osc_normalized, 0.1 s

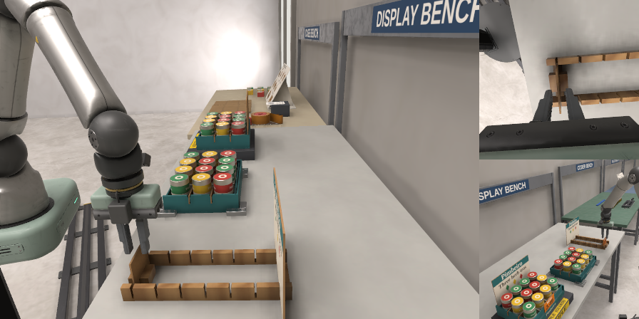R 365 -293 82, 0 0 -100, 97 -25 0, 22. Base. Camera 467 -835 449, 18 91 -36, 98 -21 -5

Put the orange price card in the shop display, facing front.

[0.000, 0.000, 0.000, 0.000, 0.000, 0.000, 0.61, 0.000, 0.000, 0.000]
